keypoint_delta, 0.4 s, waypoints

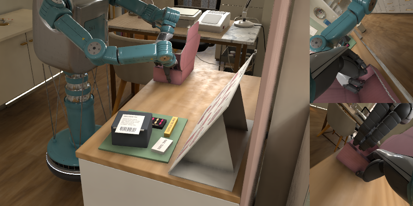R 78 642 1446, 5 99 11, 38 -12 92, 4, tips 17 41 122, 22 59 124, 5 60 124. L 24 572 1481, 0 100 0, 38 0 93, 1, tips 15 -37 124, 21 -55 125, 4 -51 126. Base. Camera 1486, 0 47 88, 100 -1 0

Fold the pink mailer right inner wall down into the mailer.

R499501499502500505499501496t502522490i498483493m499493497 L500500500498500496502500504t501488497i499509498m500503498 B500500500
